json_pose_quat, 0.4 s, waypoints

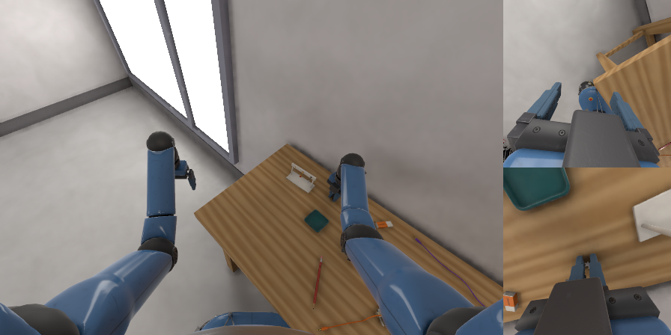R 608 -355 12, 0 0 -100, 84 54 0, 13. L 576 274 140, 0 0 -100, 0 -100 0, 94. Base. Camera 107 0 826, 63 0 -77, 0 -100 0
{"right": {"position": [0.608, -0.355, 0.012], "rotation": [0.001, 0.477, 0.879, 0.000], "gripper": 0.013}, "left": {"position": [0.576, 0.274, 0.140], "rotation": [0.000, -1.000, 0.000, 0.000], "gripper": 0.094}, "base": [0.000, 0.000, 0.000]}

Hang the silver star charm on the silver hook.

{"right": {"position": [0.608, -0.355, 0.018], "gripper": 0.012}}
